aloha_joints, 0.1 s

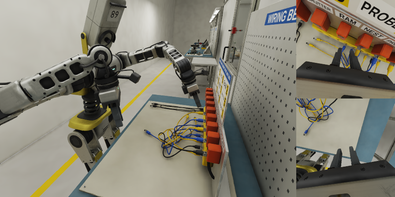R joints 100 88 -72 125 104 -102 14, 328 -348 262, 18 8 -98, 42 -91 1, 24. L joints 109 11 -109 77 -94 74 -100, 571 36 192, 42 9 -90, 22 -98 0, 24. Torso joints 443. Base. Camera 553 -764 530, -27 88 -38, 95 30 0
[1.896, 0.184, -1.910, 1.350, -1.637, 1.283, -1.739, 0.22, 1.742, 1.537, -1.248, 2.176, 1.815, -1.782, 0.251, 0.22, 0.443, 0.000, 0.000, 0.000]

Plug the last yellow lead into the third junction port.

[1.897, 0.269, -1.962, 1.420, -1.652, 1.351, -1.476, 0.22, 1.742, 1.537, -1.248, 2.176, 1.815, -1.782, 0.250, 0.22, 0.443, 0.000, 0.000, 0.000]
